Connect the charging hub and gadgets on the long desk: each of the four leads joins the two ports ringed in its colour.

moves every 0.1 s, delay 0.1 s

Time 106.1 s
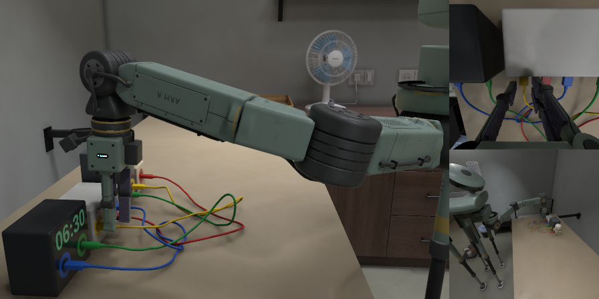C515 R449574413495600500509500600028e534535380

R524464498499500514540
R528465497498500522540e547497466
R529470497498500528540
R528477497498500530534
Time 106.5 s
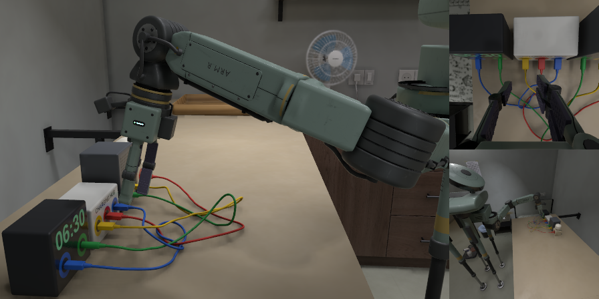C515 R460560411469595498509505600051e548532370

R526482498498500529500
R523485499499501525500
R520487499499501519500
R515490499499500511500
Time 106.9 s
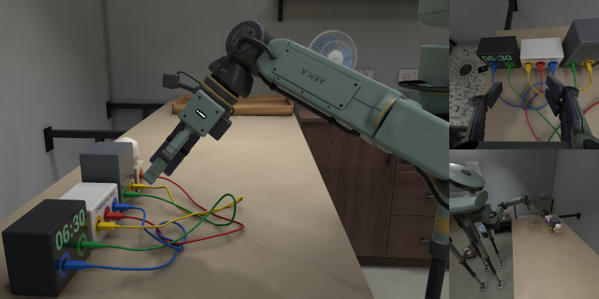C515 R472552410432573496505511599080e576540356

R510493500500500504500
R505496500
hold
hold
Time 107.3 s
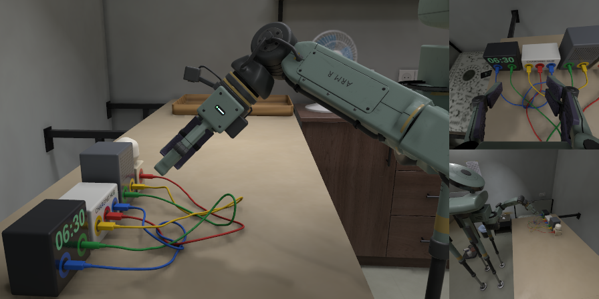C515 R475550410429570496505511599080e579541355

hold
hold
hold
hold
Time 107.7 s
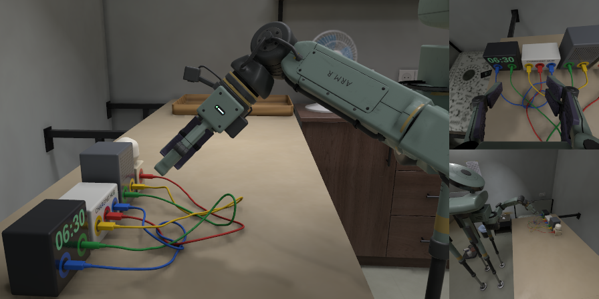C515 R474550410429571496505511599080e579541355

hold
hold
hold
hold
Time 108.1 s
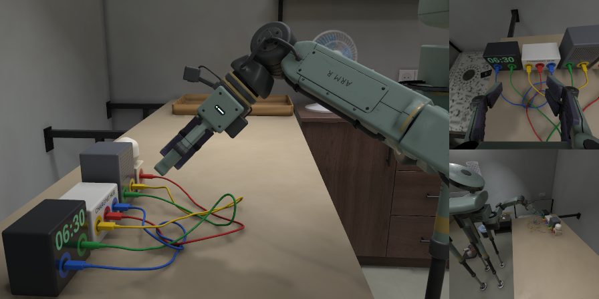C515 R474550410429571496505511599080e579541355

done
